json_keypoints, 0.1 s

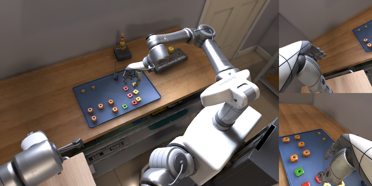R 521 12 118, -13 31 -94, 93 37 -1, 22, tips 14 24 134, 16 78 136, 7 47 80, -11 44 71. L 360 505 324, 0 0 -100, -100 0 0, 104, tips 9 10 133, 25 -112 135, 6 -113 135, -11 -113 131. Camera 33 485 967, 39 -45 -80, -69 -72 6
{"right": {"points": [536.9, -25.5, 231.1, 501.6, 3.8, 118.2, 540.5, 19.3, 117.9], "thumb": [14.2, 24.2, 134.2], "index": [16.0, 77.8, 135.7], "middle": [7.0, 46.9, 80.0], "ring": [-10.5, 43.6, 71.0]}, "left": {"points": [359.9, 505.0, 443.8, 297.7, 504.9, 323.9, 421.4, 505.0, 323.6], "thumb": [8.8, 10.0, 133.1], "index": [24.9, -112.5, 134.8], "middle": [6.5, -112.6, 135.3], "ring": [-11.3, -113.3, 131.3]}}

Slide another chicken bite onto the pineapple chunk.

{"right": {"points": [533.0, 24.0, 208.1, 497.2, 52.5, 95.2, 535.3, 70.1, 95.4], "thumb": [13.9, 24.6, 134.2], "index": [15.8, 77.5, 135.7], "middle": [7.0, 47.0, 80.3], "ring": [-10.5, 43.6, 71.1]}, "left": {"points": [359.9, 505.2, 443.7, 297.7, 505.0, 323.9, 421.4, 505.1, 323.5]}}
